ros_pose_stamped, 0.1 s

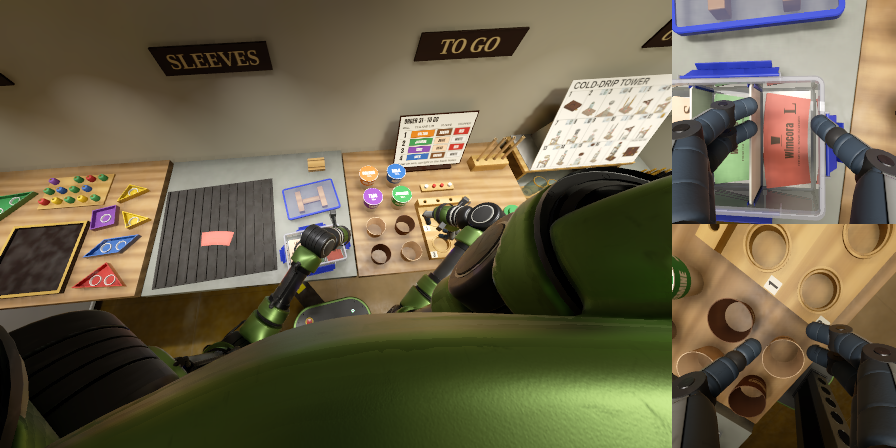R 312 -421 153, 12 -15 -98, -82 -58 -1, 40, tips 0 -29 145, 12 28 146, -12 28 147. L 404 -70 77, 46 7 -89, -9 -99 -13, 47, tips 0 33 145, 12 -32 147, -12 -32 147. Base. Camera 90 -15 866, 40 -9 -91, -23 -97 0
right_pose: {position: {x: 0.3120, y: -0.4211, z: 0.1528}, orientation: {x: 0.883, y: -0.459, z: 0.087, w: 0.042}}
right_gripper: {position: 0.0399}
right_thumb: {thumb_x: 0.0000, thumb_y: -0.0292, thumb_z: 0.1452}
right_index: {index_x: 0.0115, index_y: 0.0277, index_z: 0.1463}
right_middle: {middle_x: -0.0115, middle_y: 0.0279, middle_z: 0.1467}
left_pose: {position: {x: 0.4041, y: -0.0703, z: 0.0774}, orientation: {x: -0.969, y: 0.060, z: -0.234, w: 0.051}}
left_gripper: {position: 0.0475}
left_thumb: {thumb_x: 0.0000, thumb_y: 0.0330, thumb_z: 0.1452}
left_index: {index_x: 0.0115, index_y: -0.0315, index_z: 0.1465}
left_middle: {middle_x: -0.0115, middle_y: -0.0315, middle_z: 0.1465}
base: {forward: 0.0000, left: 0.0000, turn_left: 0.000}

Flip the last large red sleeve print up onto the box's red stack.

right_pose: {position: {x: 0.3120, y: -0.4212, z: 0.1527}, orientation: {x: 0.883, y: -0.459, z: 0.087, w: 0.042}}
right_gripper: {position: 0.0402}
right_thumb: {thumb_x: 0.0000, thumb_y: -0.0297, thumb_z: 0.1452}
right_index: {index_x: 0.0115, index_y: 0.0278, index_z: 0.1463}
right_middle: {middle_x: -0.0115, middle_y: 0.0284, middle_z: 0.1467}
left_pose: {position: {x: 0.4047, y: -0.0677, z: 0.1048}, orientation: {x: -0.969, y: 0.059, z: -0.234, w: 0.051}}
left_gripper: {position: 0.0505}
left_thumb: {thumb_x: 0.0000, thumb_y: 0.0351, thumb_z: 0.1452}
left_index: {index_x: 0.0115, index_y: -0.0335, index_z: 0.1465}
left_middle: {middle_x: -0.0115, middle_y: -0.0335, middle_z: 0.1465}
base: {forward: 0.0002, left: 0.0000, turn_left: 0.000}
